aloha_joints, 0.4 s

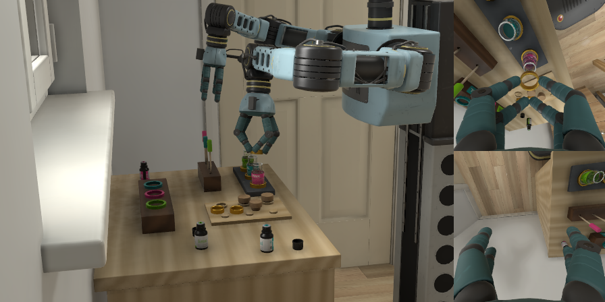R joints 100 58 -82 111 92 -98 -32, 468 -233 201, 17 -1 -99, 9 100 0, 112, tips 19 -66 131, 19 66 131, -19 66 131, -19 -66 131. L joints 98 31 -94 116 88 -99 55, 403 98 118, 12 22 -97, -87 50 0, 26, tips 18 21 131, 19 -21 131, -19 -7 128, -19 8 128. Torso joints 624. Base. Camera 684 1572 522, -14 -95 -26, -99 15 -3
[1.704, 0.533, -1.636, 2.024, 1.530, -1.729, 0.958, 0.23, 0.018, 0.021, 0.131, 0.019, -0.021, 0.131, -0.019, -0.007, 0.128, -0.019, 0.008, 0.128, 1.737, 1.015, -1.423, 1.944, 1.610, -1.716, -0.557, 1.00, 0.019, -0.066, 0.131, 0.019, 0.066, 0.131, -0.019, 0.066, 0.131, -0.019, -0.066, 0.131, 0.624, 0.000, 0.000, 0.000]

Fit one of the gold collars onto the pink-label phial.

[1.659, 0.502, -1.679, 2.014, 1.476, -1.705, 0.982, 0.10, 0.018, 0.014, 0.129, 0.019, -0.011, 0.127, -0.019, -0.006, 0.128, -0.019, 0.007, 0.128, 1.737, 1.015, -1.423, 1.944, 1.610, -1.716, -0.556, 1.00, 0.019, -0.066, 0.131, 0.019, 0.066, 0.131, -0.019, 0.066, 0.131, -0.019, -0.066, 0.131, 0.624, 0.000, 0.000, 0.000]
